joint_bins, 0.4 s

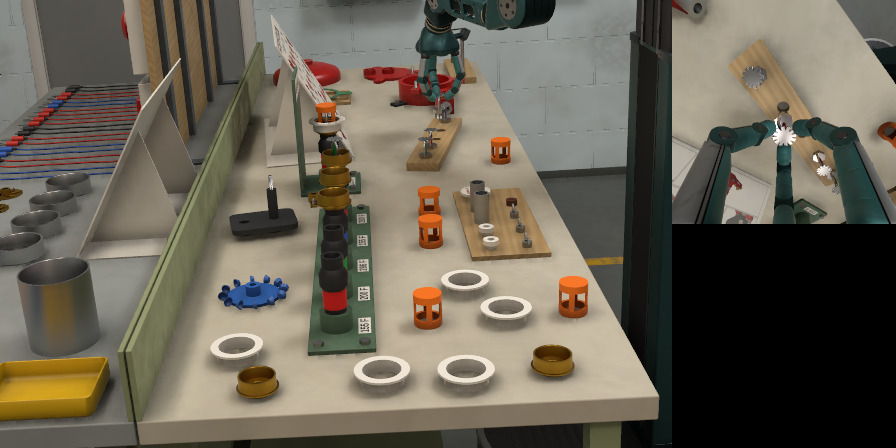R joints 62 15 80 -14 -58 -158, 275 -414 106, 0 0 -100, -16 99 0, 24, tips 0 -20 152, 18 10 152, -18 10 152. Torso joints 811. Base. Camera 548 1869 668, -1 -94 -35, -100 3 -7

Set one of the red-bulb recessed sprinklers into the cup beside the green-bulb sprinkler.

104 106 197 140 83 105 16 128 128 128 128 128 128 128 128 128 128 128 128 128
